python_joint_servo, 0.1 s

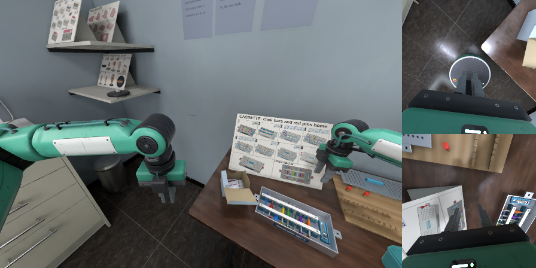R joints 116 78 -114 101 -85 90 -53, 518 -516 874, 0 1 -100, -97 25 0, 42. L joints 101 32 -80 128 107 -96 -84, 388 79 951, 0 -1 -100, -3 -100 1, 13. Torso joints 484. Base. Camera 145 -5 1300, 86 -3 -50, -4 -100 0
right.servo_j([2.018, 1.362, -1.986, 1.768, -1.475, 1.572, -0.926])
right.gripper.move(0.042)
left.servo_j([1.755, 0.566, -1.395, 2.231, 1.861, -1.681, -1.471])
left.gripper.move(0.013)
torso.move(0.484)
base.move(0.000, 0.000, 0.000)

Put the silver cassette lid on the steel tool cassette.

right.servo_j([1.993, 1.419, -1.967, 1.652, -1.511, 1.587, -1.023])
